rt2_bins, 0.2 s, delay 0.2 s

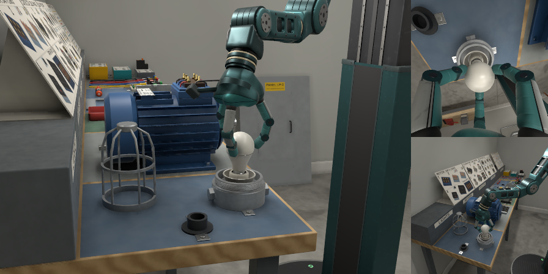R 497 240 130, -12 -10 -99, -76 -63 16, 53, tips 0 -35 152, 30 18 152, -30 17 152. Base. Camera 928 1007 387, -40 -88 -27, -91 41 2

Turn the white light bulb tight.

0 128 128 128 127 129 136 156 128 127 128 129 129 128 127 129 128 128 128 128
